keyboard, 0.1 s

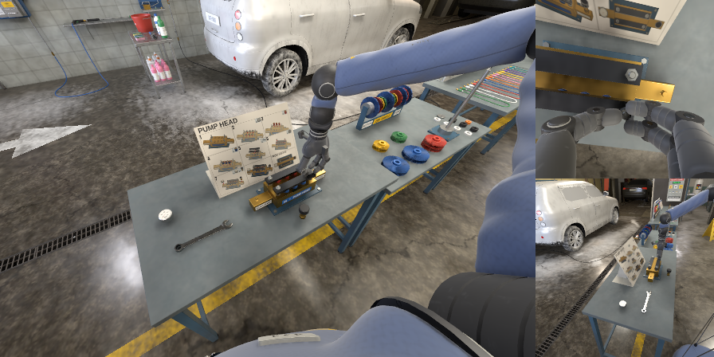R 173 589 599, 2 100 1, 80 -2 59, 3, tips 0 -15 159, 15 10 159, -15 10 159. Base. Head -15 46. Camera 696, 0 72 69, 100 0 0

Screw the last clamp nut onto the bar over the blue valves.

> w1 e1 x3
